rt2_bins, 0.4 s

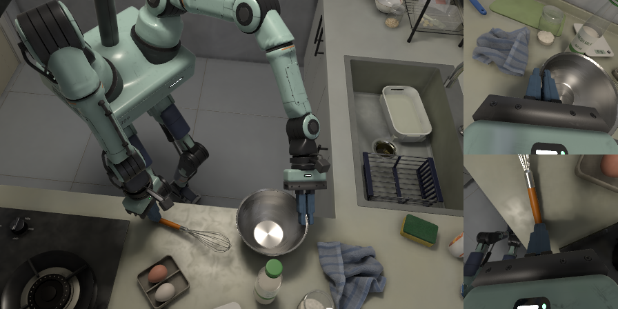R 298 -262 27, 17 5 -98, 27 -96 0, 0. L 606 -39 85, 58 -60 -55, -69 -72 5, 9. Camera 720 -506 985, -34 45 -82, 76 65 4

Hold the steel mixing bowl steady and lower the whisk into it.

0 128 128 139 128 128 128 201 128 128 128 128 128 128 254
